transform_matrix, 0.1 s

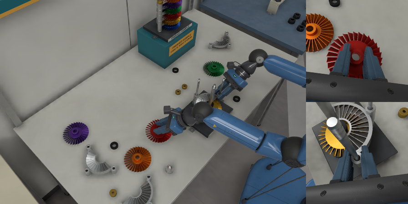R 541 -33 83, 43 56 -71, 80 -60 0, 20. L 698 249 78, 68 19 -70, 26 -96 0, 27. Base. Camera 425 783 1004, 30 -54 -78, -88 -48 -1
right matrix: 0.426 0.798 0.426 0.541 0.567 -0.603 0.562 -0.033 0.705 0.002 -0.709 0.083; gripper: 0.020
left matrix: 0.680 0.265 0.684 0.698 0.187 -0.964 0.188 0.249 0.709 0.000 -0.705 0.078; gripper: 0.027
base: 0.000 0.000 0.000

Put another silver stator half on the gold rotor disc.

right matrix: 0.426 0.798 0.426 0.541 0.567 -0.602 0.562 -0.033 0.705 0.002 -0.709 0.081; gripper: 0.033
left matrix: 0.679 0.265 0.684 0.698 0.187 -0.964 0.188 0.249 0.709 0.000 -0.705 0.079; gripper: 0.000
